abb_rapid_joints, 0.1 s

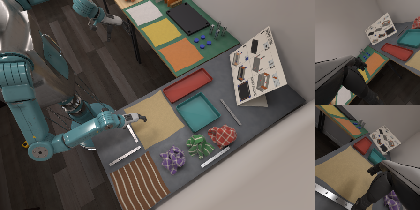R joints -20 38 17 114 39 -59 3, 362 -423 880, 0 0 -100, 100 0 0, 96, tips 15 -12 123, 21 106 124, 4 106 125. L joints 92 8 -82 100 53 -97 87, 473 -35 1133, 0 0 -100, -100 0 0, 96, tips 15 12 123, 21 -106 124, 4 -106 125. Torso joints 395. Base. Camera 380 -795 1781, 15 42 -90, 91 -42 -5
T_ROB_R: MoveAbsJ [-19.5,37.6,16.7,114.1,39.1,-58.6,2.8], vmax, fine, tool0;
T_ROB_R: g_MoveTo 96.0;
T_ROB_R: Set_thumb [15.0,-12.0,123.1];
T_ROB_R: Set_index [21.2,105.6,124.3];
T_ROB_R: Set_middle [4.0,106.3,125.3];
T_ROB_L: MoveAbsJ [92.3,8.3,-82.1,100.1,52.5,-97.3,86.6], vmax, fine, tool0;
T_ROB_L: g_MoveTo 96.0;
T_ROB_L: Set_thumb [15.2,12.0,123.1];
T_ROB_L: Set_index [21.2,-105.7,124.2];
T_ROB_L: Set_middle [4.1,-106.2,125.3];
Set_torso [395.2];
Set_base [0.0,0.0,0.0];

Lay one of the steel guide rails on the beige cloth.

T_ROB_R: MoveAbsJ [-19.6,37.7,16.8,114.0,39.2,-58.6,2.7], vmax, fine, tool0;
T_ROB_L: MoveAbsJ [92.3,8.2,-82.1,100.0,52.5,-97.3,86.7], vmax, fine, tool0;
Set_base [29.6,26.2,-1.7];
